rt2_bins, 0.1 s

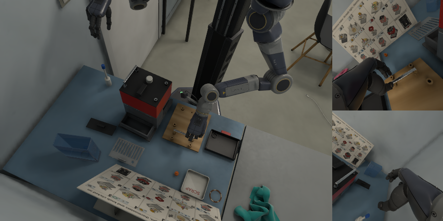R 460 -272 421, 24 9 -97, 91 33 26, 70, tips 15 4 124, 24 89 125, 7 89 125, -10 40 66, -21 39 59. L 420 232 90, 0 0 -100, -93 -36 0, 18, tips 14 -30 124, 23 -63 125, 7 -63 125, -10 -40 66, -21 -39 59. Base. Camera 825 400 1068, -37 -31 -88, -68 73 4

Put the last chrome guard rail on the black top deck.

0 128 128 128 128 128 128 68 128 128 128 128 128 128 128 128 128 128 128 128 128 128 128 129 125 127 128 128 128 208 128 128 128 128 128 128 128 128 128 128 128 128 128 128 128 128 128 128
